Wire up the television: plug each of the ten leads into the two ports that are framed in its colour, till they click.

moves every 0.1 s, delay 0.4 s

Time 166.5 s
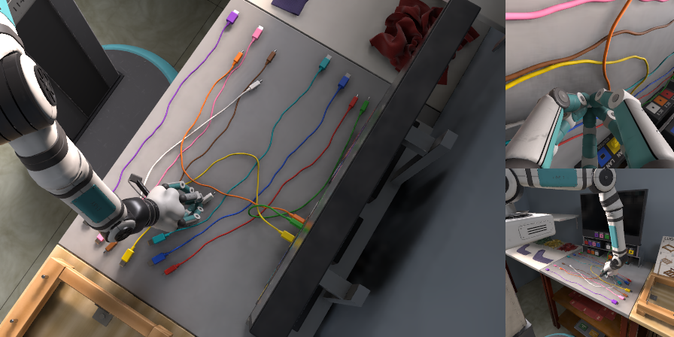C576 R466811306555579527583450475006t500488645i511496645m506508646r494509645l489496645e420664317

R499498500l493497502
hold
R500498501l495497502
Rl495497502
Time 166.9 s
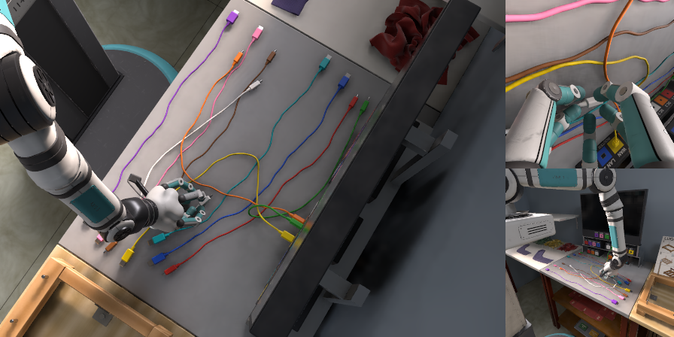C576 R466810306555579527583450475034t500475646i523493646m515520646r485520646l478494645e420663317

hold
hold
hold
hold
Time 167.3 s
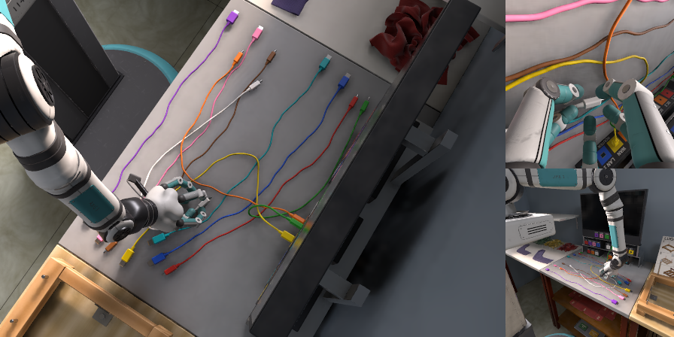C576 R467810306555579527583450475037t500474646i525492646m516521646r485521646l475492646e420663317

Rl496497502
hold
hold
Rl495498502
hold
hold
R499500500l495497502
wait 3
R500495500500499500500
R500490500500497500500
R501489499500496500500
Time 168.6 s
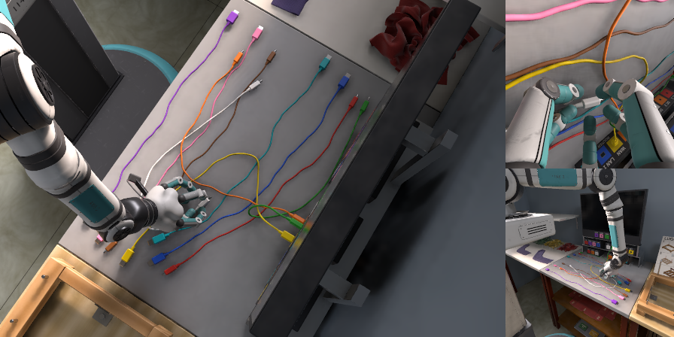C576 R466810306555579527583450475037t500474646i525492646m516522646r485521646l475492646e420663317

R501492499500495500500l502501499
R502494499500495500500l504502499
R502495498500495500500
R501497498500495500500
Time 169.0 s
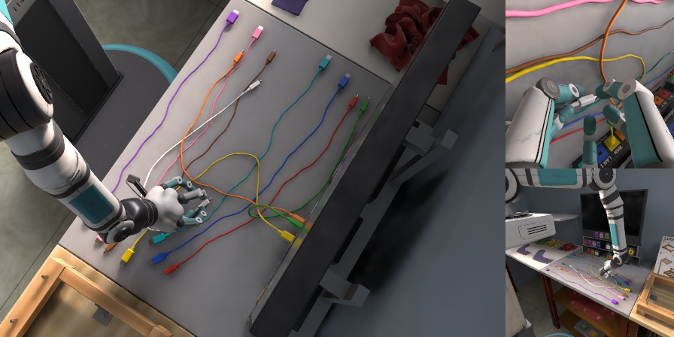C576 R467807306554579529584451478037t500474646i525492646m516522646r485521646l471489648e420660317

R501497499500495499500l501501499
R501497499500495499500
R501498499500495500500
R502498499500495500500
